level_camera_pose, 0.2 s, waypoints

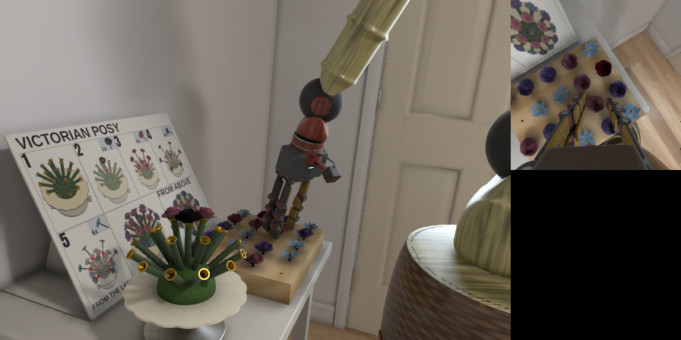R 80 322 815, -17 96 20, 78 0 63, 43. Base. Camera 390, 2 25 97, 100 -7 0
R520580454483596520578500563043 B500500500

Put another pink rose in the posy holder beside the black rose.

R520581454483596520577500563033
